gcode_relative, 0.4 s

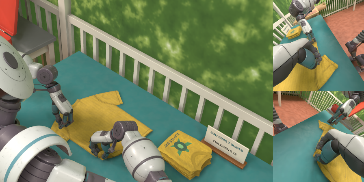R 489 -67 20, 0 0 -100, -12 99 0, 22, tips 22 40 151, 30 79 153, 6 84 154. L 455 170 74, -18 0 -98, -16 99 3, 0, tips 20 -58 149, 31 -66 153, 6 -65 153. Base. Camera -318 -859 1414, 60 45 -66, 65 -76 6

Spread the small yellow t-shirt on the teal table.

T1 G91 G1 X-0.3 Y0.8 Z-0.5 A0.0 B0.0 C0.0 S38.7
T1 M100 (thumb) -1.0 -8.4 1.1
T1 M100 (index) -0.1 7.8 1.0
T1 M100 (middle) 0.0 3.3 0.6
T2 G91 G1 X0.0 Y0.0 Z0.0 A0.0 B0.0 C0.0 S0.4
T2 M100 (thumb) -1.1 6.4 2.6
T2 M100 (index) 0.1 -4.7 2.4
T2 M100 (middle) -0.6 -1.3 1.0
